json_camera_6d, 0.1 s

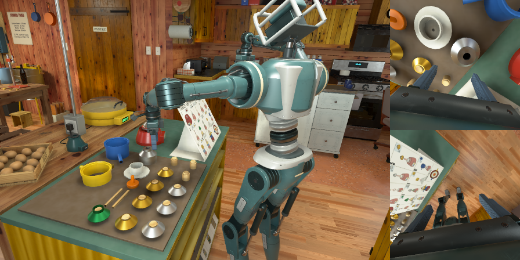R 283 -312 1369, -3 93 36, 83 -17 53, 110. L -185 60 1090, 1 93 36, -8 -36 93, 81. Base. Camera 566, 3 -93 -36
{"right": {"position": [0.283, -0.312, 1.369], "rotation": [-0.556, -0.313, 0.770, 0.831, -0.174, 0.529], "gripper": 0.110}, "left": {"position": [-0.185, 0.060, 1.090], "rotation": [-0.997, 0.041, -0.072, -0.082, -0.362, 0.928], "gripper": 0.081}, "base": [0.000, 0.000, 0.000]}

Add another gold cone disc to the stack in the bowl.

{"right": {"position": [0.283, -0.312, 1.369], "rotation": [-0.556, -0.314, 0.770, 0.831, -0.175, 0.529], "gripper": 0.110}, "left": {"position": [-0.163, 0.086, 1.058], "rotation": [-0.996, -0.036, 0.076, 0.084, -0.352, 0.932], "gripper": 0.081}, "base": [0.000, 0.000, 0.000]}
